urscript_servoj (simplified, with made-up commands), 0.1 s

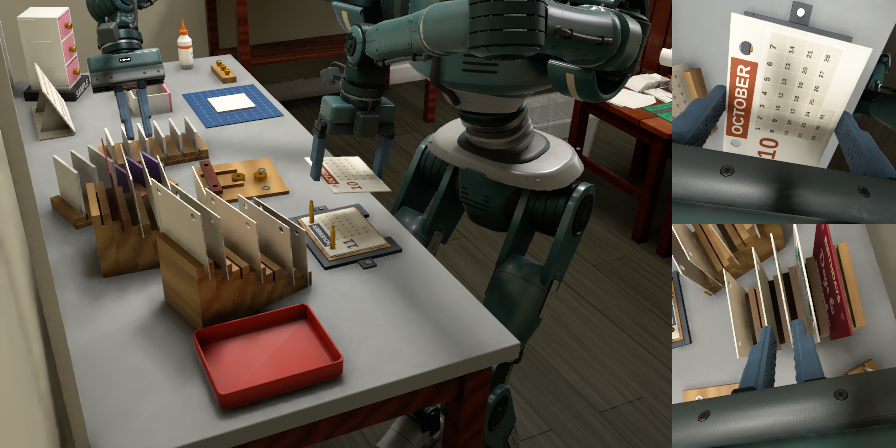R joints 115 64 -119 90 -52 59 -49, 525 -295 986, 24 52 -82, 89 -45 -2, 16. L joints 108 3 -106 118 -90 67 -1, 297 -62 911, 14 -8 -99, -90 41 -16, 99. Torso joints 355. Base. Camera 1125 682 1464, -63 -59 -51, -68 73 0
right: servoj([2.0062, 1.1163, -2.0792, 1.5695, -0.9160, 1.0354, -0.8554])
right: rq_move(217)
left: servoj([1.8876, 0.0533, -1.8480, 2.0541, -1.5688, 1.1766, -0.0151])
left: rq_move(25)
set_torso([0.355])
set_base([0.000, 0.000, 0.0000])

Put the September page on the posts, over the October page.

right: servoj([2.0015, 1.1195, -2.0831, 1.5787, -0.9355, 1.0182, -0.8552])
left: servoj([1.8057, 0.0213, -1.8879, 1.9791, -1.4951, 1.1918, -0.0710])
left: rq_move(38)
